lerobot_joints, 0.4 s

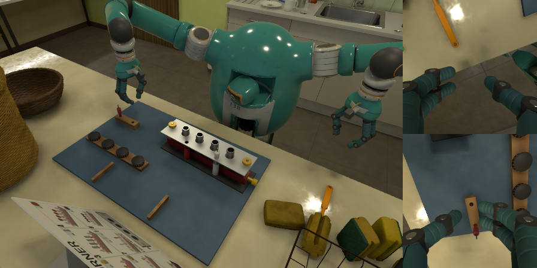R joints 83 111 -57 124 -67 92 -121, 326 -385 171, 0 1 -100, 92 -38 0, 21, tips 0 -19 145, 12 19 146, -12 19 146. L joints 114 102 -81 129 -63 93 -78, 318 313 190, -1 -1 -100, -64 -77 1, 37, tips 0 28 146, 12 -27 147, -12 -26 146. Torso joints 469. Base. Camera 970 66 683, -71 -21 -67, -31 95 2
{"right_j1.pos": 83.3, "right_j2.pos": 110.6, "right_j3.pos": -57.3, "right_j4.pos": 123.5, "right_j5.pos": -66.6, "right_j6.pos": 91.6, "right_j7.pos": -121.0, "right_grip.pos": 17, "right_thumb_x.pos": 0.0, "right_thumb_y.pos": -19.2, "right_thumb_z.pos": 145.3, "right_index_x.pos": 11.5, "right_index_y.pos": 18.8, "right_index_z.pos": 146.4, "right_middle_x.pos": -11.5, "right_middle_y.pos": 19.2, "right_middle_z.pos": 146.5, "left_j1.pos": 113.9, "left_j2.pos": 102.0, "left_j3.pos": -80.7, "left_j4.pos": 129.0, "left_j5.pos": -63.4, "left_j6.pos": 93.2, "left_j7.pos": -77.9, "left_grip.pos": 30, "left_thumb_x.pos": 0.0, "left_thumb_y.pos": 27.9, "left_thumb_z.pos": 145.8, "left_index_x.pos": 11.5, "left_index_y.pos": -27.0, "left_index_z.pos": 146.8, "left_middle_x.pos": -11.5, "left_middle_y.pos": -26.4, "left_middle_z.pos": 146.5, "t1.pos": 469.1, "forward.pos": 0.0, "left.pos": 0.0, "turn_left.pos": 0.0}

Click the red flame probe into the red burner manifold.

{"right_j1.pos": 76.0, "right_j2.pos": 121.8, "right_j3.pos": -64.9, "right_j4.pos": 120.5, "right_j5.pos": -67.5, "right_j6.pos": 81.8, "right_j7.pos": -137.5, "right_grip.pos": 17, "right_thumb_x.pos": 0.0, "right_thumb_y.pos": -19.4, "right_thumb_z.pos": 145.4, "right_index_x.pos": 11.5, "right_index_y.pos": 19.4, "right_index_z.pos": 146.5, "right_middle_x.pos": -11.5, "right_middle_y.pos": 19.7, "right_middle_z.pos": 146.5, "left_j1.pos": 113.8, "left_j2.pos": 101.9, "left_j3.pos": -80.7, "left_j4.pos": 129.0, "left_j5.pos": -63.4, "left_j6.pos": 93.3, "left_j7.pos": -77.9, "left_grip.pos": 30, "left_thumb_x.pos": 0.0, "left_thumb_y.pos": 27.8, "left_thumb_z.pos": 145.9, "left_index_x.pos": 11.5, "left_index_y.pos": -27.4, "left_index_z.pos": 146.0, "left_middle_x.pos": -11.5, "left_middle_y.pos": -26.1, "left_middle_z.pos": 146.2, "t1.pos": 469.1, "forward.pos": 0.0, "left.pos": 0.2, "turn_left.pos": 0.0}
